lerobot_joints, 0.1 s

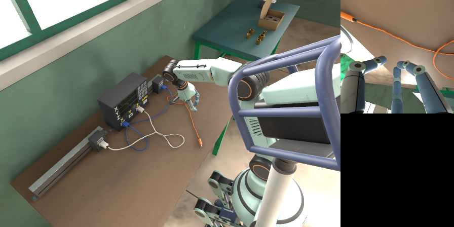R joints 8 12 93 -17 82 50, 389 -138 98, -36 -28 -89, 60 -80 1, 19, tips 0 -36 147, 7 4 147, -8 4 147. Torso joints 101. Base. Camera 92 557 885, 35 -55 -76, -84 -55 1
{"j1.pos": 8.5, "j2.pos": 12.2, "j3.pos": 93.0, "j4.pos": -17.5, "j5.pos": 81.9, "j6.pos": 50.4, "grip.pos": 13, "thumb_x.pos": 0.0, "thumb_y.pos": -35.7, "thumb_z.pos": 146.6, "index_x.pos": 7.3, "index_y.pos": 3.6, "index_z.pos": 147.1, "middle_x.pos": -7.6, "middle_y.pos": 3.9, "middle_z.pos": 146.8, "t1.pos": 101.3, "forward.pos": 0.0, "left.pos": 0.0, "turn_left.pos": 0.0}

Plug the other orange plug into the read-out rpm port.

{"j1.pos": 9.1, "j2.pos": 12.1, "j3.pos": 93.1, "j4.pos": -13.8, "j5.pos": 84.7, "j6.pos": 57.6, "grip.pos": 13, "thumb_x.pos": 0.0, "thumb_y.pos": -36.2, "thumb_z.pos": 146.1, "index_x.pos": 6.8, "index_y.pos": 3.5, "index_z.pos": 147.1, "middle_x.pos": -7.4, "middle_y.pos": 3.8, "middle_z.pos": 146.5, "t1.pos": 101.3, "forward.pos": 0.3, "left.pos": -0.1, "turn_left.pos": 0.0}
